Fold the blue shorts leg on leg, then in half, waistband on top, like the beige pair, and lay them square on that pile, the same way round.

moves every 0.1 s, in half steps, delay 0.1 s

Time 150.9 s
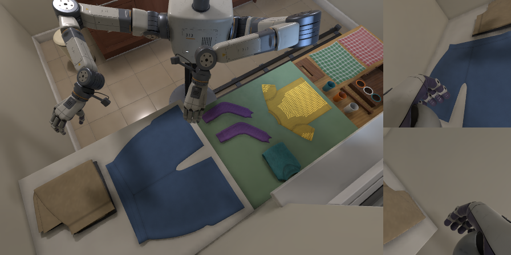C568 R382675316464587467450452428063t515508625i521586625m504586625r488586621l472588609e378633425 L505664331501600500529500596062t515492625i521415625m504415625r488414621l473412609e593602374

R499496484453478502500e481576545
R517498486455474501500e484582542
R536504488457470501500e489584535
R557508490459464499500e496586531
R576512492463458498500e499592525 Le500504500
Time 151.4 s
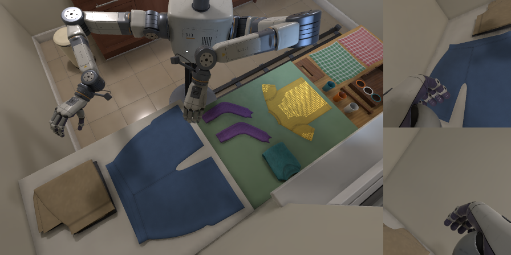C568 R387674311477566429465426443063t515508625i521586625m504586625r488586621l472588609e374654436 L505664331501600500529500596062t515492625i521415625m504415625r488414621l473412609e593602374

R595514496465456497500e506598517
R618516497467452499500e512606508
R632522494471450498500e521616493
R595522476483464496500e526610478
R516512458498492492500e522574467
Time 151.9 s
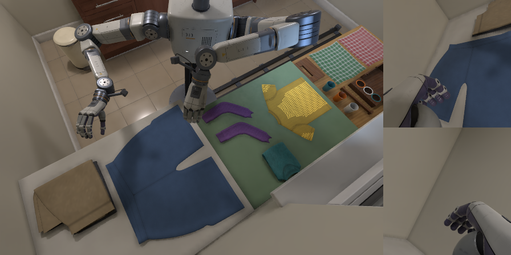C568 R413677308507547412482414452063t515508625i521586625m504586625r488586621l472588609e377678436 L505664331501600500529500596062t515492625i521415625m504415625r488414621l473412609e593602373

R437506452512516489500e512532469
R396506461522528489500e502502479
R390508472526530488500e499492484
R396508483528526488500e497486486
R408510491530522486500e498486488
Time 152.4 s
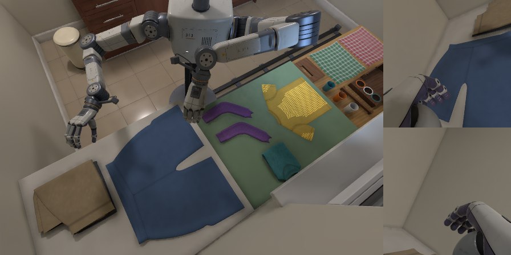C568 R396679300498558419468423445063t515508625i521586625m504586625r488586621l472588609e378681431 L505664331501600500529500596062t515492625i521415625m504415625r488414621l473412609e593602373

R417510495531518483500e498486488
R431510500531514483500e498486488
R442510504531508483500e498486488
R454508506529502482500e498488488
R462508506528496480500e499490486
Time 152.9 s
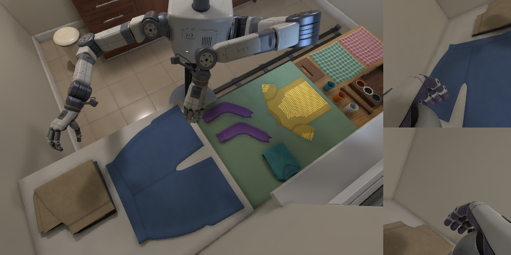C568 R378683301500578437451446432063t515508625i521586625m504586625r488586621l472588609e378677428 L505664331501600500529500596062t515492625i521415625m504415625r488414621l473412609e593602373

R474510503526492480500e501494484
R486516501527486482500e504498472
R503526493528478486500
R519536484529470490500
R533544473526466497500
